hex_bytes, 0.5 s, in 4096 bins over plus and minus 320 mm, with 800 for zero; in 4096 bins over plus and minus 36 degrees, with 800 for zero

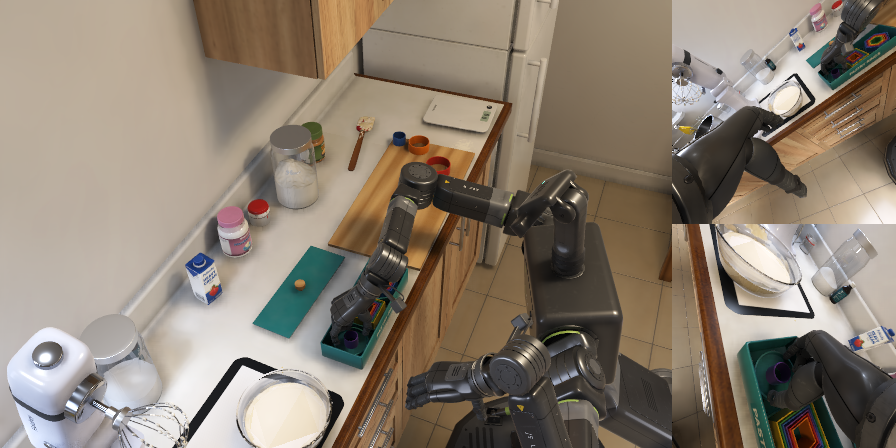R -46 1294 977, 0 100 0, -94 0 -34, 37, tips 15 11 125, 15 82 125, 6 44 74, -10 41 64, -22 40 58. L 132 1048 639, 0 100 0, 90 0 -43, 96, tips 15 12 123, 21 -106 124, 4 -106 125, -13 -107 122, -28 -104 102. Base. Camera 1331, -4 69 73, 100 6 0

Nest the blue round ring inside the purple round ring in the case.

7857B56908047FE8939D98008008008008008008008008008007F98058037F880C7FE802800800800800000800800800800800800800800800800800800800800800800800800
